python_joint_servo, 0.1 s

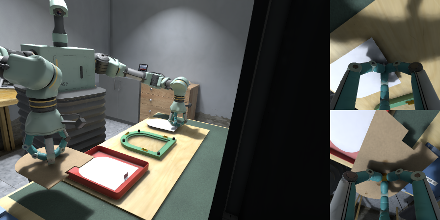R joints 112 54 -117 106 -108 93 -78, 474 -315 123, 0 0 -100, 14 -99 0, 12, tips 0 -15 132, 12 6 132, -12 6 133. L joints 63 54 -61 92 -147 120 2, 509 370 32, 0 0 -100, 99 17 0, 1, tips 0 9 132, 7 -5 132, -6 -5 132. Torso joints 334. Base. Camera 984 -553 443, -50 82 -30, 84 54 8
right.servo_j([1.960, 0.945, -2.050, 1.846, -1.877, 1.621, -1.365])
right.gripper.move(0.012)
right.move_thumb(0.000, -0.015, 0.132)
right.move_index(0.012, 0.006, 0.132)
right.move_middle(-0.012, 0.006, 0.133)
left.servo_j([1.098, 0.939, -1.056, 1.608, -2.562, 2.101, 0.030])
left.gripper.move(0.001)
left.move_thumb(0.000, 0.009, 0.132)
left.move_index(0.007, -0.005, 0.132)
left.move_middle(-0.006, -0.005, 0.132)
torso.move(0.334)
base.move(0.000, 0.000, 0.000)

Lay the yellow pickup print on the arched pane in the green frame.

right.gripper.move(0.000)
right.move_thumb(0.000, -0.006, 0.125)
right.move_index(0.001, 0.000, 0.124)
right.move_middle(0.000, -0.001, 0.123)
left.servo_j([1.111, 0.941, -1.060, 1.612, -2.561, 2.114, 0.028])
left.move_thumb(0.000, -0.006, 0.122)
left.move_index(-0.009, 0.005, 0.117)
left.move_middle(0.010, 0.005, 0.116)
